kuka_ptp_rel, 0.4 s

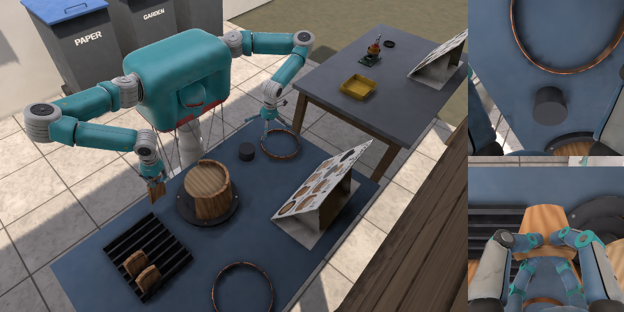R joints 96 95 -98 132 101 -76 5, 314 -360 193, -9 -2 -100, 67 74 -7, 14, tips 0 -14 121, 15 0 121, 0 14 121, -14 0 121. L joints 79 64 -83 128 -96 77 116, 354 217 126, 1 0 -100, 82 57 1, 126, tips 0 105 99, 104 0 100, 0 -104 100, -104 0 100. Torso joints 440. Base. Camera 972 -570 1067, -48 44 -76, 67 74 1

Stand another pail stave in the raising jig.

R: PTP_REL {A1 2.58, A2 -14.51, A3 0.28, A4 5.57, A5 -2.50, A6 4.35, A7 20.38}
R: GRIP(0.3)
R: SET_middle({middle_x 1.0, middle_y 0.4, middle_z -0.6})
L: PTP_REL {A1 -0.03, A2 -0.04, A3 -0.03, A4 0.01, A5 -0.07, A6 -0.01, A7 0.04}
